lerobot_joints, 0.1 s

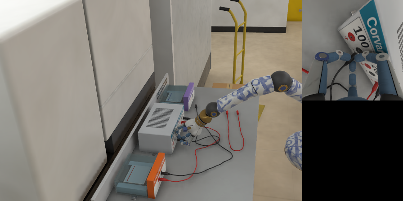R joints -34 47 -23 79 10 16 74, 746 195 42, 67 3 -74, 41 -85 33, 10, tips 0 -14 132, 10 8 131, -12 6 132. Torso joints 509. Base. Camera 363 1725 1109, 28 -84 -47, -96 -28 -7
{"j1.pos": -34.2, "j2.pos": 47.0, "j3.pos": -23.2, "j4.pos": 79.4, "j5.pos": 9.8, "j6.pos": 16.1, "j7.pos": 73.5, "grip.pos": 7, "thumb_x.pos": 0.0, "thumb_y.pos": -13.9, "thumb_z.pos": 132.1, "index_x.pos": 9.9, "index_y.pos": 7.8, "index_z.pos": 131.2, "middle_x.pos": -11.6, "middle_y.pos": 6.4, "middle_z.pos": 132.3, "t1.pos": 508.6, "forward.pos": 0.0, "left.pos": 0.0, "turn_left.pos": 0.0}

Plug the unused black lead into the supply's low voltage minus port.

{"j1.pos": -34.2, "j2.pos": 47.0, "j3.pos": -23.2, "j4.pos": 79.7, "j5.pos": 9.8, "j6.pos": 15.4, "j7.pos": 73.5, "grip.pos": 0, "thumb_x.pos": 0.0, "thumb_y.pos": -7.7, "thumb_z.pos": 128.0, "index_x.pos": 9.6, "index_y.pos": 8.0, "index_z.pos": 132.0, "middle_x.pos": -3.6, "middle_y.pos": -2.4, "middle_z.pos": 124.3, "t1.pos": 508.6, "forward.pos": 0.0, "left.pos": 0.1, "turn_left.pos": 0.0}
